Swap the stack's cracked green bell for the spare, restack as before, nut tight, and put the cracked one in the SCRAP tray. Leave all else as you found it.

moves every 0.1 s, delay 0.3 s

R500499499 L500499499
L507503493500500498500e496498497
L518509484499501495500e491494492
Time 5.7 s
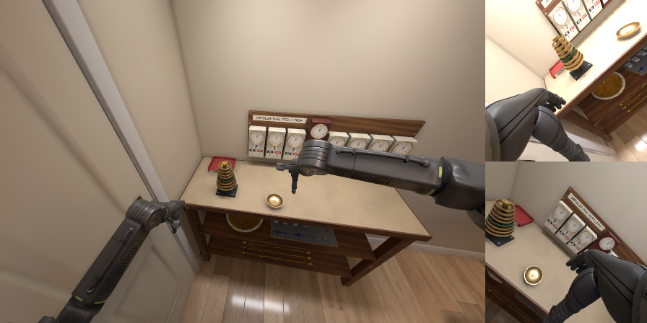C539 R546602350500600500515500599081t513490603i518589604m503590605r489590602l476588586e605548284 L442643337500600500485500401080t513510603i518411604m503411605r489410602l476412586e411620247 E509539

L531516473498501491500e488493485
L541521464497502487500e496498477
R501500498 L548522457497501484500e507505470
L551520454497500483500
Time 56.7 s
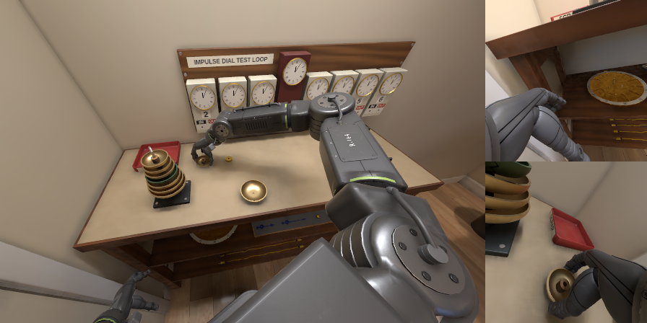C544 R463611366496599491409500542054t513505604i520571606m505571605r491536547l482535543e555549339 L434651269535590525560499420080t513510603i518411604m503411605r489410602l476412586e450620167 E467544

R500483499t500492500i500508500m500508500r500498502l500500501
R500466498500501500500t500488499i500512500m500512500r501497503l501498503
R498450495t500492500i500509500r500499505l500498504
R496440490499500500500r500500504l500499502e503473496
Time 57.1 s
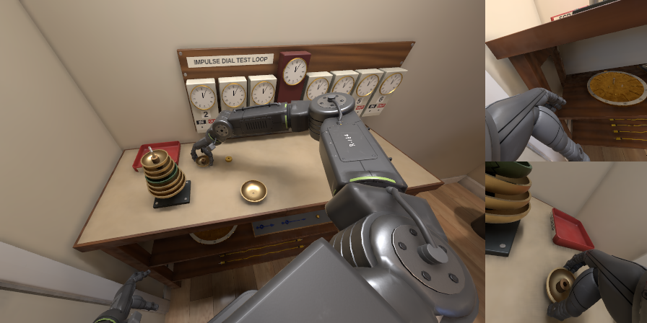C544 R463611366496599490409500541058t513503604i520574605m505574605r491536547l482535543e555549339 L434651269535590525560499420080t513510603i518411604m503411605r489410602l476412586e450620167 E467544

R493435484499498500500i500501500r500499503l500500501
R490433479498496500500r500500502l501500501
R488432475498496501500r500500502
R487432473498496501500l500500501
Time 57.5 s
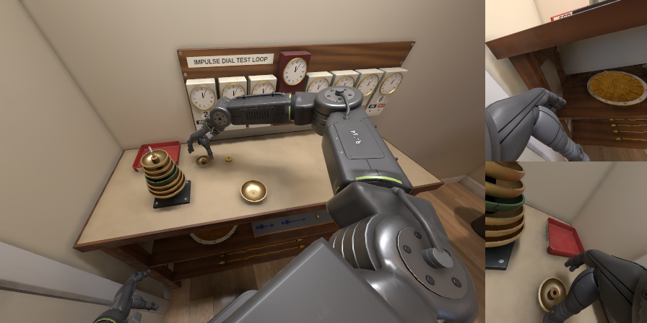C544 R462598365496599490409500542080t513492604i520585605m505585605r492534552l482533547e556544338 L434651269535590525560499420080t513510603i518411604m503411605r489410602l476412586e450620167 E467544

R487432472498495501500r500500502l500500501e490472494
R487433471498495501500l500500501e487470493
R484438467498495501500l500500501
R481446461498495501500l500500501
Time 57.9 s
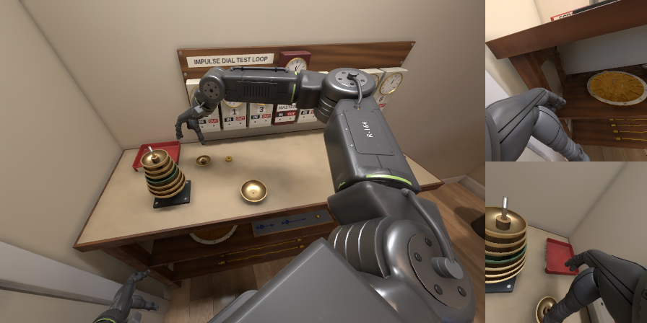C544 R459577358495599488408500538080t513493604i520586605m505585605r492533554l482533548e555535337 L434651269535590525560499420080t513510603i518411604m503411605r489410602l476412586e450620167 E467544

R477463453498495501500
R475479448498496501500l501500501
R476500449498496500500
R479516455498497500500e483494498
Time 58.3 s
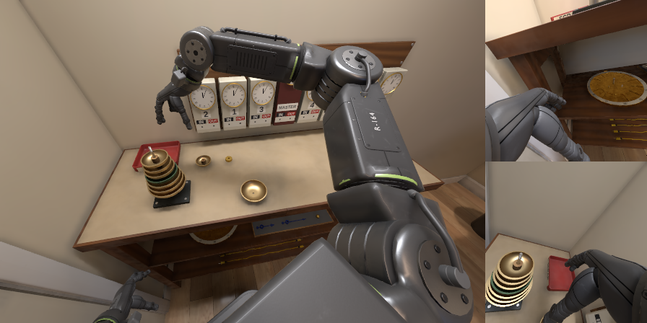C544 R454557348495599486406500533080t513493604i520586605m505585605r492533556l482533549e551526335 L434651269535590525560499420080t513510603i518411604m503411605r489410602l476412586e450620167 E467544

R486532470
R493542483
R498547493
R500544497500499501500
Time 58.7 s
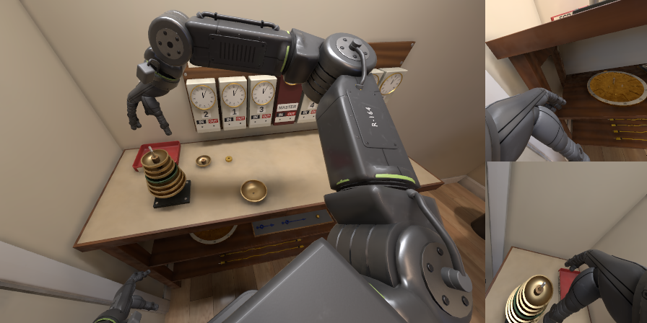C544 R446554332496599484404500529080t513493604i520586605m505585605r492533556l482533550e545522334 L434651270535590525560499420080t513510603i518411604m503411605r489410602l476412586e450620167 E467544

R501532499
hold
hold
hold
